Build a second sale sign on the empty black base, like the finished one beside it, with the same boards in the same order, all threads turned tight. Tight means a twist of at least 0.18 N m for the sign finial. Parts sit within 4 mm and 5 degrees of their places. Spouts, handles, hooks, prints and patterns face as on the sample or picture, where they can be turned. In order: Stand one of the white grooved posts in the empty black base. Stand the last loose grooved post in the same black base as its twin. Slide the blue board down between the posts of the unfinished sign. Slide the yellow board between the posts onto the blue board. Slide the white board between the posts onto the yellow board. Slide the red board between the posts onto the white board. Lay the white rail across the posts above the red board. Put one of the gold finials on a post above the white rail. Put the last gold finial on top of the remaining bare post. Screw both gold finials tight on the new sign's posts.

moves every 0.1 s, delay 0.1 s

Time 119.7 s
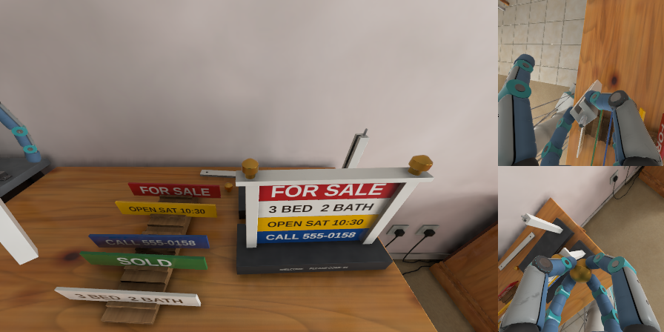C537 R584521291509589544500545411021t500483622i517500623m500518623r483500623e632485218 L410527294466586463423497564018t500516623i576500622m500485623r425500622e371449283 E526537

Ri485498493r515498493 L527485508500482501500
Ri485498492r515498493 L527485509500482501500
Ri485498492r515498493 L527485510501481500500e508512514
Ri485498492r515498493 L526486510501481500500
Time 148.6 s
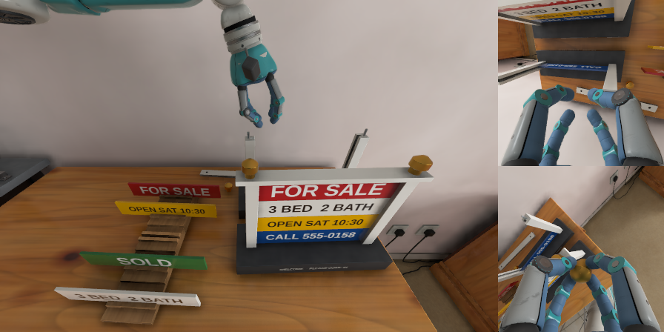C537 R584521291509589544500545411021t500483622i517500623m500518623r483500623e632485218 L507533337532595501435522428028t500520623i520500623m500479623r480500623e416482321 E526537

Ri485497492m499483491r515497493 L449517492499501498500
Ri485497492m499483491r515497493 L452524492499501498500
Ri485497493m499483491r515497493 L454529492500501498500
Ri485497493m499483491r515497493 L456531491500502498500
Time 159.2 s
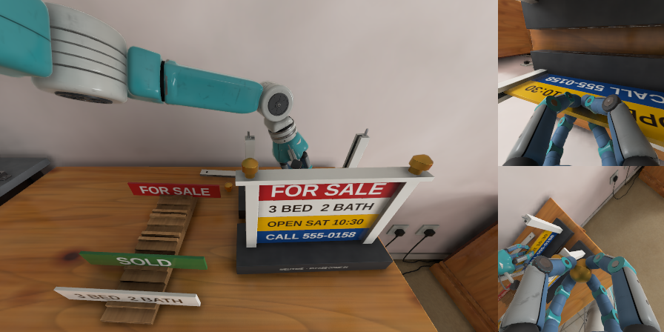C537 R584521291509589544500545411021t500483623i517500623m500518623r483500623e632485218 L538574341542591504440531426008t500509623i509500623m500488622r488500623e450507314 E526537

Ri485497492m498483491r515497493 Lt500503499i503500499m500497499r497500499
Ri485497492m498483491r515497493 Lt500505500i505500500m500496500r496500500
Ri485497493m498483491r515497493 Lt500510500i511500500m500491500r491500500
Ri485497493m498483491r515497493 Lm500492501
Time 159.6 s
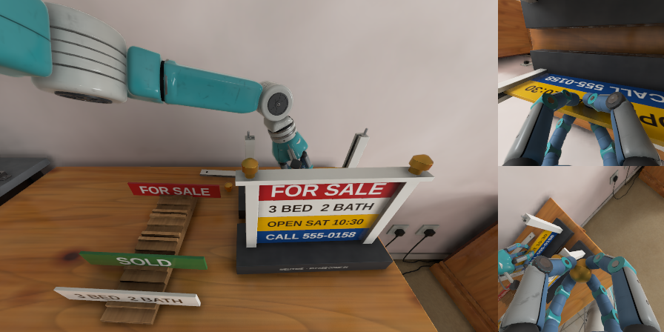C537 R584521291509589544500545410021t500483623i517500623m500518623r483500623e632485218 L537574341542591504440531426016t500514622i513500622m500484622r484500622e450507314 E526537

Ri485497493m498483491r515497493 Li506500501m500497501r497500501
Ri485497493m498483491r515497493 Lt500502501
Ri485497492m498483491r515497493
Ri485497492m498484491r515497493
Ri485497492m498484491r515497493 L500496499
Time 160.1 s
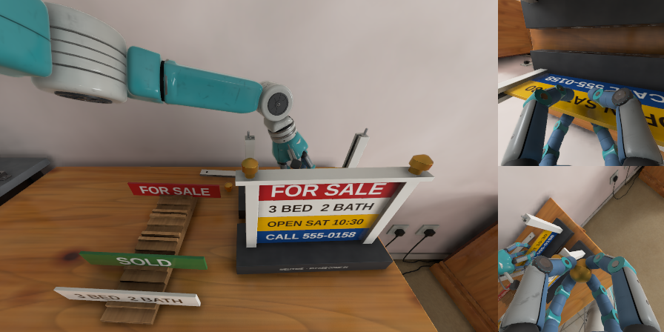C537 R584521291509589544500545411021t500483623i517500623m500518623r483500623e632485218 L537574341542591504440531426028t500521623i521500623m500479623r480500623e450507314 E526537

Ri485497493m498484491r515497493 L500491499
Ri485497493m498484491r515497493 L499484499
Ri485497493m498484491r515497493 L496472498
Ri485497493m498484492r515497493 L493461496
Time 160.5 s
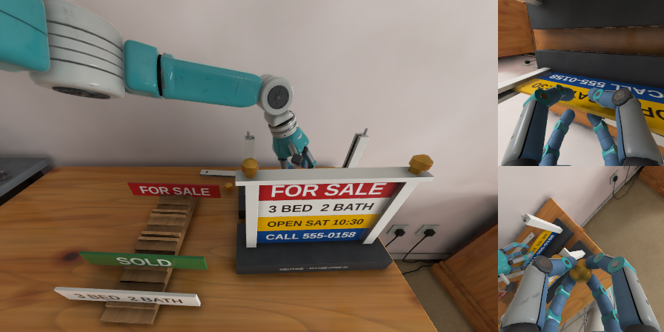C537 R584521291509589544500545410021t500483623i517500623m500518622r483500623e632485218 L537569341542591504440531426028t500521623i521500623m500479623r480500623e449505315 E526537

Ri485497493m498484492r515497493 L485454493
Ri485497493m498484492r515497493 L478452490500500499500e469478511
Ri485497493m498484492r515497493 L473454488500501499500e465477509
Ri485497493m498484492r515497493 L469457486499501499500e464479506
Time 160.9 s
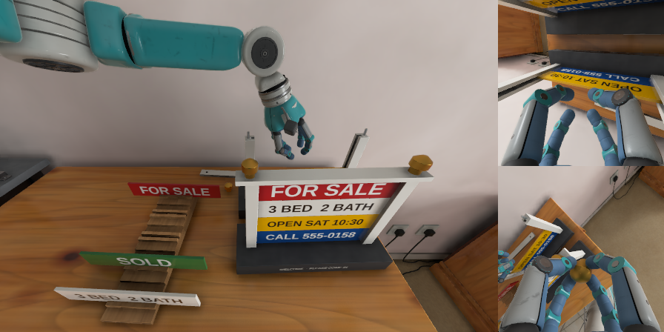C537 R584521291509589544500545411021t500483623i517500623m500518622r483500623e632485218 L530551338543590504440532427028t500521623i521500623m500479623r480500623e439498319 E526537

Ri485497493m498484492r515497493 L464462485499501499500e461480503
Ri485497493m498484492r515497493 L460468484499501499500
Ri485497493m498484492r515497493 L456478481499501499500
Ri485497493m498484492r515497493 L453489479499502499500
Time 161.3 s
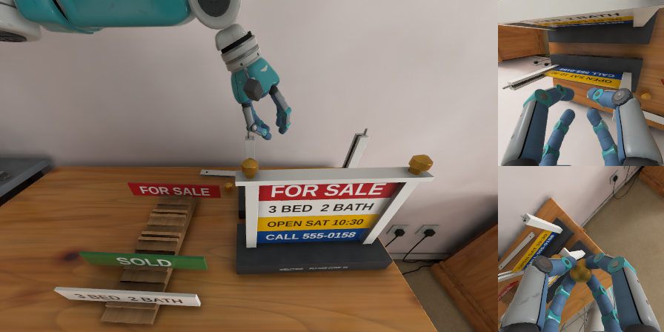C537 R584521291509589544500545410021t500483623i517500623m500518623r483500623e632485218 L512535330544590503439532427028t500521623i521500623m500479623r480500623e416487320 E526537

Ri485497492m498484492r515497493 L452501477
Ri485497492m498484492r515497493 L454509476500501499500
Ri485497492m498484492r515497493 L456517475499501499500
Ri485497493m498484492r515497493 L458521475499501499500
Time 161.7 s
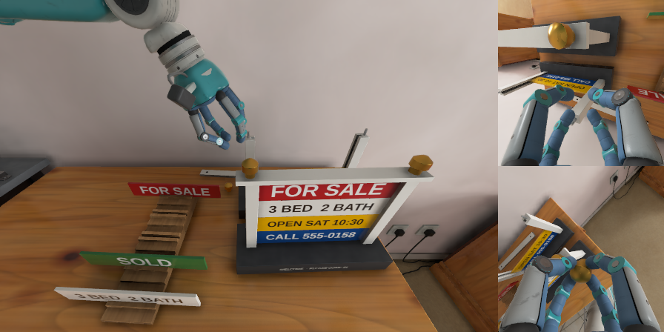C537 R584521291509589544500545410021t500483623i517500623m500518623r483500623e632485218 L492539320545589502438533428028t500521623i521500623m500479623r480500623e396485311 E526537

Ri485497493m498484492r515497493 L460524474500501499500
Ri485497493m498484492r515497493 L462526473500502499500
Rt500512494i485497493m498484492r515497493 L463528472
Ri485497493m498484492r515497493 L463528472499501499500
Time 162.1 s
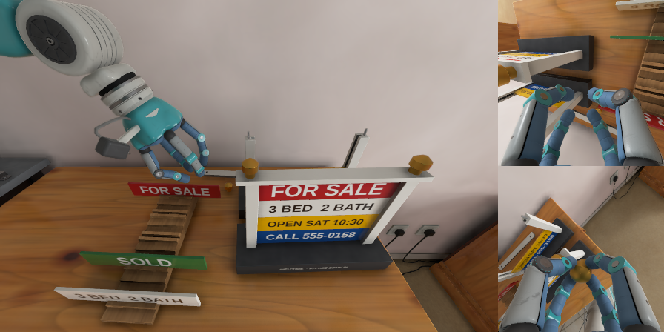C537 R584521291509589544500545411021t500483623i517500623m500518623r483500623e632485218 L475551309546589501437533430028t500521623i521500623m500479623r480500623e381483300 E526537

Ri485497492m498484492r515497493 L464528471499501498500
Rt500511494i485497492m498484492r515497493 L465528471
Ri485497492m498484492r515497493 L466527470500501499500
Ri485497493m498484492r515497493 L466527470500501499500
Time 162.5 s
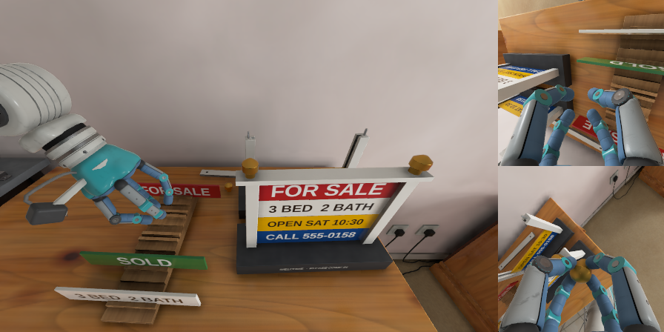C537 R584521291509589544500545411021t500483622i517500623m500518623r483500623e632485218 L462562298548588499437534430028t500521623i521500623m500479623r480500623e374481292 E526537

Ri485497493m498484492r515497493 L466527469500501499500
Ri485497493m498484492r515497493 L467526469500501499500
Ri485497493m498484492r515497493 L470524470500501499500
Ri485497493m498484492r515497493 L475521473
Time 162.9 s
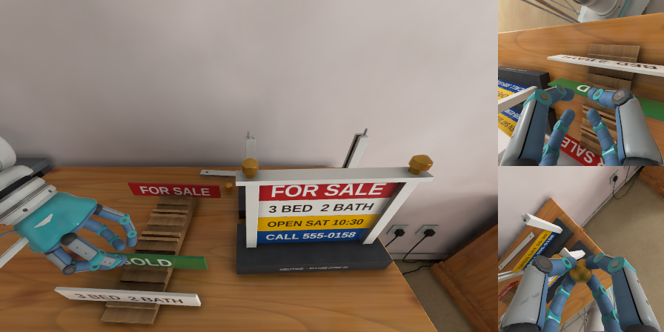C537 R584521291509589544500545411021t500483622i517500623m500518623r483500623e632485218 L447574285550587498436535431028t500521623i521500623m500479623r480500623e367480282 E526537

Ri485497493m498484492r515497493 L483516481
Ri485497493m498484492r515497493 L491510489
Ri485497493m498484492r515497493 L496504495500500500500
Ri485497493m498484492r515497493
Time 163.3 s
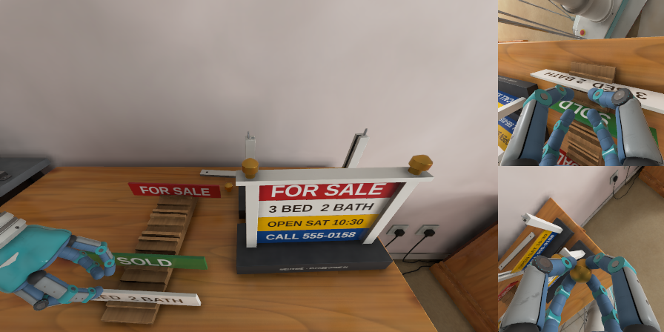C537 R584521291509589544500545411021t500483622i517500623m500518623r483500623e632485218 L441581278550587498436535432028t500521623i521500623m500479623r480500623e364482276 E526537

Ri485497492m498484492r515497493 L500499500
Ri485497492m498484492r515497493
Ri485497492m498484492r515497493
Ri485497493m498484492r515497493
Ri485497493m498484492r515497493 L501502500
Ri485497493m498484492r515497493 L503507500
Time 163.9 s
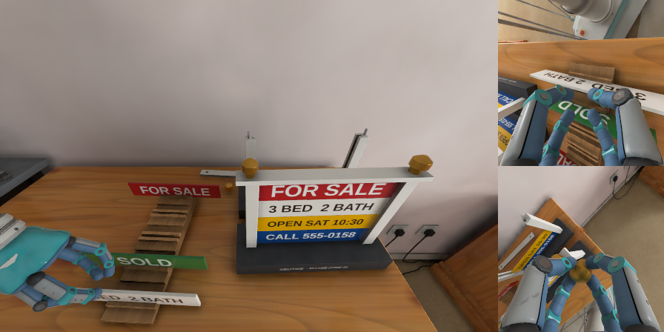C537 R584521291509589544500545411021t500483622i517500623m500518623r483500623e632485218 L441581278550587498436535432028t500521623i521500623m500479623r480500623e364482276 E526537

Ri485497493m498484492r515497493 L506513500500501500500
Ri485497492m498484492r515497493 L509519500
Ri485497492m498484492r515497493 L510520499
Ri485497492m498484492r515497493 L510517499
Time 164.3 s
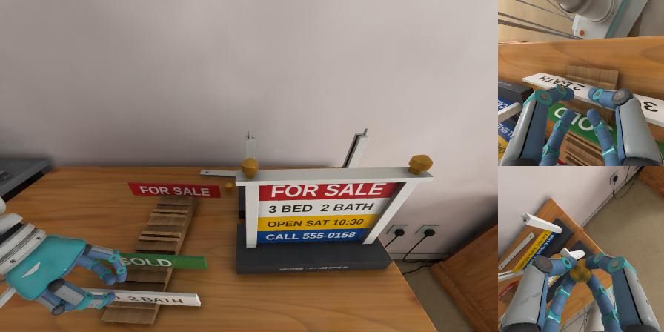C537 R584521291509589544500545411021t500483622i517500623m500518623r483500623e632485218 L444589278550587498436535432028t500521623i521500623m500479623r480500623e366491276 E526537

Ri485497493m498484492r515497493 L508513499
Ri485497493m498484492r515497493 L506509499
Ri485497493m498484492r515497493 L504506499
Ri485497493m498484493r515497493 L503504500
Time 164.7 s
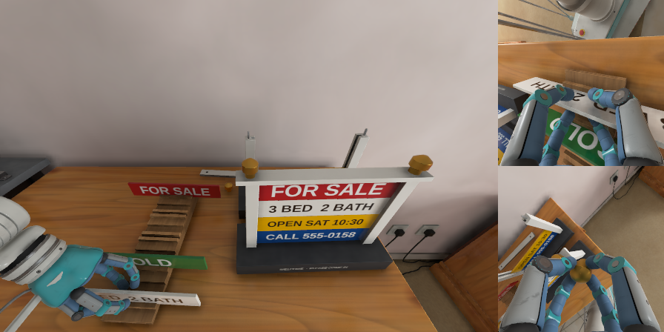C537 R584521291509589544500545411021t500483622i517500623m500518623r483500623e632485218 L447593278550587498436535432028t500521623i521500623m500479623r480500623e368497275 E526537

Ri485497492m498484492r515497492 L501502500
Ri485497493m498484492r515497493
Ri485497493m498484492r515497493 L500499499
Ri485497493m498484492r515497493
Ri485497492m498484492r515497493 Lt500499500i499500500m500501500r501500500
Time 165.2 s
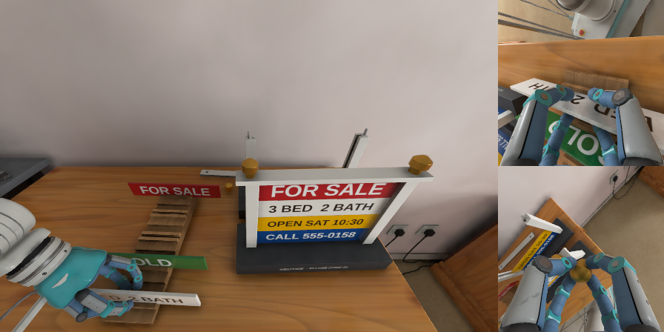C537 R584521291509589544500545411021t500483622i517500623m500518623r483500623e632485218 L448594278550587498436535432028t500521623i521500623m500479623r480500623e368498275 E526537

Ri485497492m498484492r515497493 Lt500494500i495500500m500505500r505500500
Ri485497492m498484492r515497493 Li495500500r505500500
Ri485497493m498484492r515497493 Lt500494500i494500500m500505500r505500500
Rt500511495i485497493m498484492r515497493 Lt500494500i494500500m500505500r506500500
Ri485497493m498484492r515497493 Lt500494500i494500500m500505500r506500500
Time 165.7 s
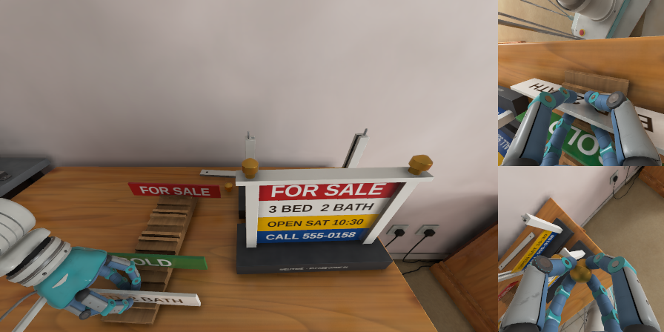C537 R584521291509589544500545411021t500483622i517500623m500518623r483500623e632485218 L448594278550587498436535432016t500514623i515500624m500484623r485500623e368498275 E526537

Ri485497492m498484492r515497493 Lt500494500i494500500m500505500r506500500
Ri485497493m498484492r515497493 Lt500499499i494500499m500506499r501500499
Ri485497493m498484492r515497493 Lt500497498i496500498m500503498r504500498
Ri485497493m498484492r515497493 Lt500490495i488500493m500512493r514500492
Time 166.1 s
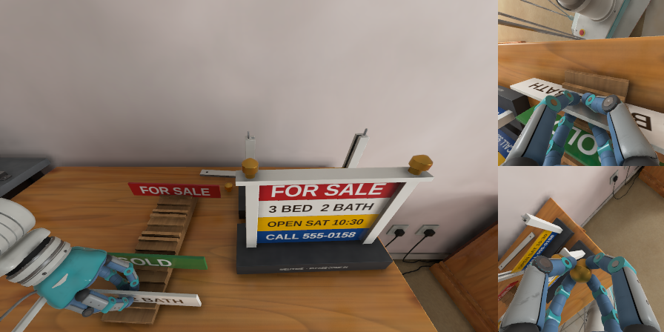C537 R584521291509589544500545411021t500483623i517500623m500518623r483500623e632485218 L448594278550587498436535432010t500511624i511500624m500488624r487500624e368498275 E526537

Ri485497492m498484492r515497493 Lt500484491i480500487m500520487r522500486
Ri485497492m498484492r515497493 Lt500482489i477500483m500524484r525500483
Ri485497492m498484492r515497493 Li478500484m500523485
Ri485497493m498484492r515497493 L500496500i478500485m500522485r524500484
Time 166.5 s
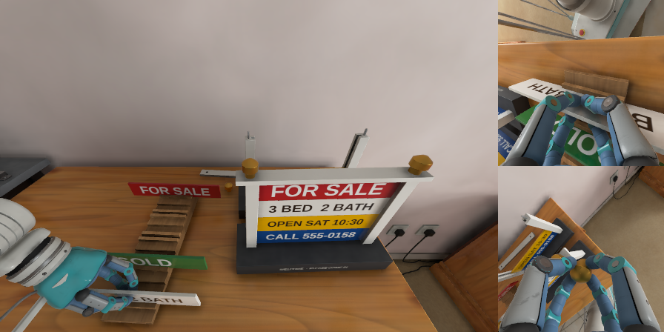C537 R584521291509589544500545411021t500483623i517500623m500518623r483500623e632485218 L448594278550587498436535432005t500508623i509500622m500490622r490500623e368498275 E526537

Ri485497493m498484492r515497493 L500492500
Ri485497493m498484492r515497493 L500485500
Ri485497493m498484492r515497493 L500479500
Ri485497492m498484492r515497493 L500471504
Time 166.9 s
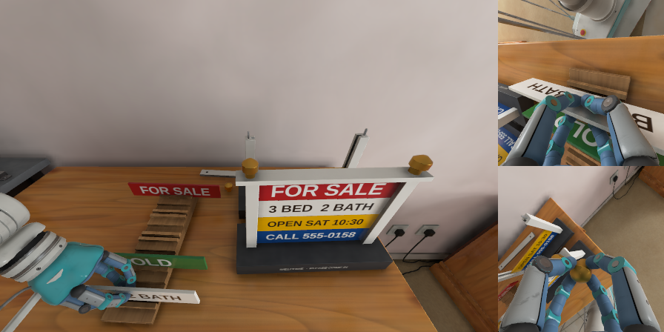C537 R584521291509589544500545411021t500483623i517500623m500518623r483500623e632485218 L448590278550587498436535432005t500508623i509500622m500490622r490500623e368496276 E526537

Ri485497492m498484492r515497493 L500462509
Ri485497492m498484492r515497493 L502456517
Ri485497493m498483492r515497493 L503455524
Ri485497493m498483492r515497493 L504456529
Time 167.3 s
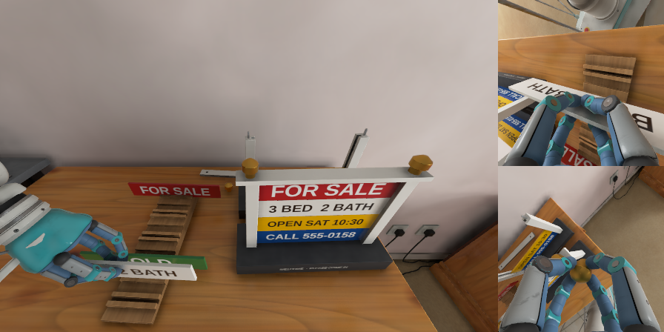C537 R584521291509589544500545411021t500483623i517500623m500518623r483500623e632485219 L448574283550587498436535432005t500508623i509500622m500490622r490500623e366483280 E526537

Ri485497493m498484492r515497493 L504458531
Ri485497493m498484492r515497493 L506459533
Ri485497492m498484492r515497493 L508460534
Ri485497492m498484492r515497493 L512461534
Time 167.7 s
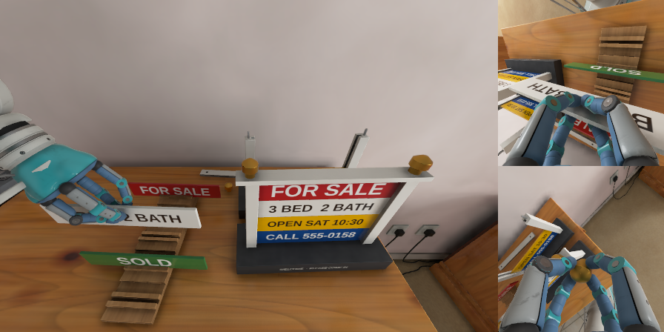C537 R584521291509589544500545411021t500483623i517500623m500518623r483500623e632485218 L451556297550587498436535432005t500508623i509500622m500490622r490500623e369465286 E526537

Ri485497492m498484492r515497493 L516463534
Ri485497493m498484492r515497493 L521465532500499500500
Ri485497493m498484492r515497493 L527467529500498500500
Ri485497493m498484492r515497493 L534471527e515511523
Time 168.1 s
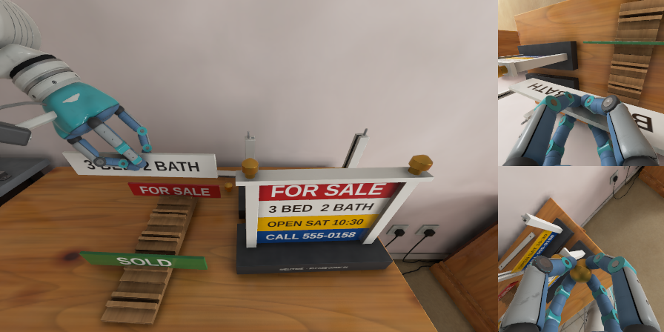C537 R584521291509589544500545411021t500483623i517500623m500518623r483500623e632485218 L459540312550587498436535432005t500508623i509500622m500490622r490500623e372460289 E526537

Ri485497493m498484492r515497493 L540475524500498500500
Ri485497492m498483491r515497492 L544479521
Ri485497492m498483492r515497493 L546482519m499522485
Ri485497492m498484492r515497493 L547486518500498500500i479500486m499522485
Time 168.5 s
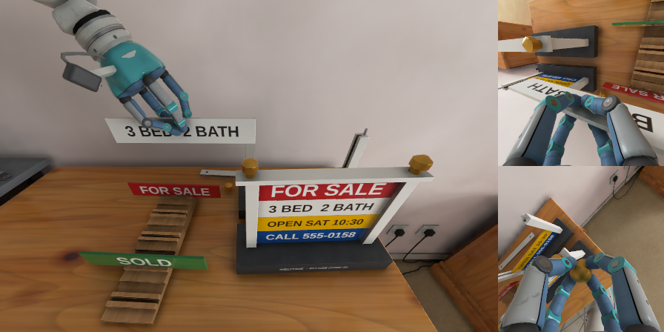C537 R584521291509589544500545411021t500483623i517500623m500518623r483500623e632485218 L476530322550587499438535430005t500508623i509500622m500490622r490500623e380466300 E526537

Ri485497492m498484491r515497493 L548489517m499522485
Ri485497493m498483492r515497493 L549491515m499522485
Ri485497493m498484492r515497493 L550493514501499499500m499522485
Ri485497493m498484492r515497493 L550496515501498500500m498522485
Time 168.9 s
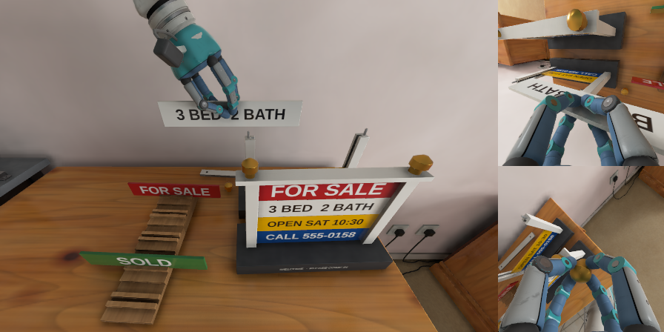C537 R584521291509589544500545411021t500483623i517500623m500518623r483500623e632485218 L498526329550587500439535429005t500508623i509500622m500490622r490500623e397475314 E526537

Ri485497492m498484492r515497493 L550498515501498500500m498522485
Ri485497492m498484492r515497493 L550499514m498522485
Ri485497492m498484492r515497493 L550501514500499500500m498522485
Ri485497493m498484492r515497493 L547504513500498500500m498522485
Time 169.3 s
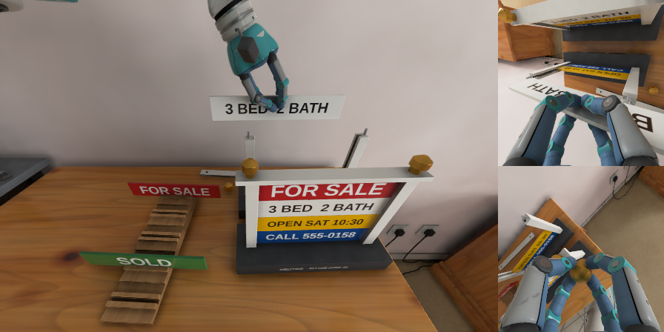C537 R584521291509589544500545411021t500483623i517500623m500518623r483500623e632485218 L520525336550587501441535428005t500508623i509500622m500490622r490500623e419481322 E526537

Ri485497493m498484492r515497493 L542507512m498522485e543505503
Ri485497493m498484492r515497493 L531508509501499499500t499484489m498522485e532503501
Ri485497492m498484492r515497493 L518508505t499484489m498522485
Ri485497492m498484492r515497493 L508506502t499484489m498522485
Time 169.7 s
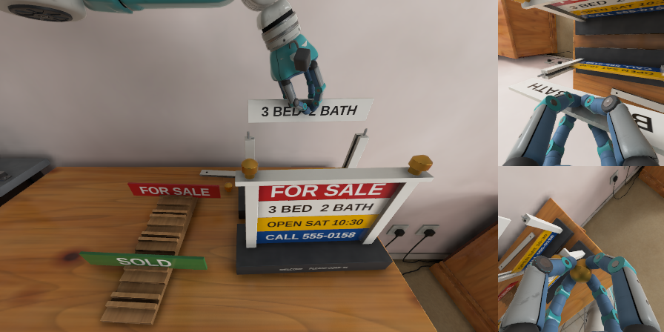C537 R584521291509589544500545410021t500483623i517500623m500518623r483500623e632485218 L536530341550586502442535426005t500508623i509500622m500490622r490500623e439483324 E526537

Ri485497492m498484492r515497493 Lm498522485
Ri485497493m498483492r515497493 Lt499484490m498522485
Ri485498493m498483492r515497493 Lt499484490m498522485
Ri485498493m498484492r515497493 Lt499484490m498522485
Ri485498492m498483491r515497493 Lt499484489m498522485
Ri485498492m498483491r515497493 L499500499t499484489m498522485
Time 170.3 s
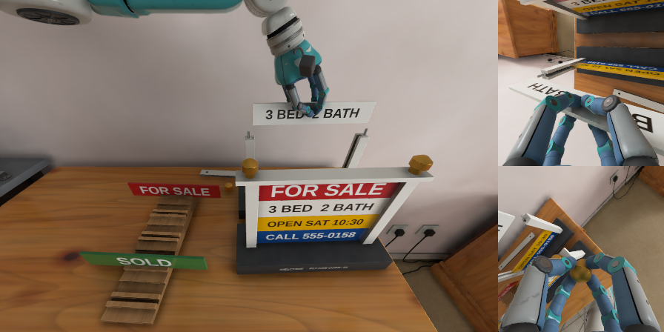C537 R584521291509589544500545411021t500483623i517500623m500518623r483500623e632485218 L537530341551586502442536427005t500508623i509500622m500490622r490500623e440484324 E526537

Ri485498492m498483491r515498493 L499504498501499501500t499484489m498522485
Ri485498493m498484492r515498493 L499508498t499484490m498522485
Ri485498493m498484492r515498493 L499511498501499500500t499484490m498522485
Ri485498493m498483492r515498493 L499513499501499500500t499484490m498522485
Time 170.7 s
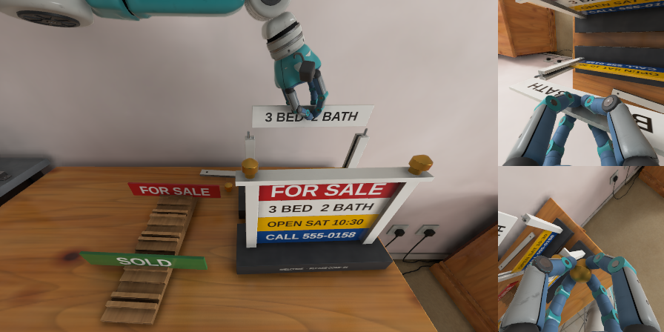C537 R584521291509589544500545411021t500483623i517500623m500518623r483500623e632485218 L537532341550587503443536426005t500508622i509500622m500490622r490500623e440485323 E526537

Ri485498492m498483491r515498493 L499511499t499484490m497522485
Ri485498492m498483491r515498493 L500509499t499484489m497522485
Ri485498492m498483491r515498493 L500509499t499484489m497522485
Ri485498493m498483492r515498493 L500511499t499484489m497522485
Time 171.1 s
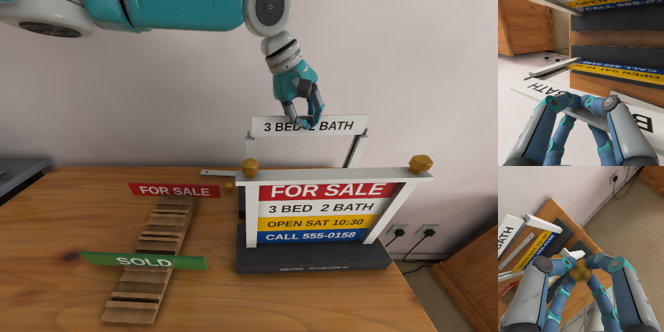C537 R584521291509589544500545410021t500483623i517500623m500518623r483500623e632485218 L537538341550587504443536426005t500508623i509500622m500490622r490500623e440488323 E526537

Ri485498493m498484492r515498493 L499517499t499484490m497522485
Ri485498493m498483492r515498493 L499524499t499484490m497522485
Ri485498492m498483491r515498493 L499530498t499484490m497522485
Ri485498492m498483491r515498493 L500533498t499484490m497522485
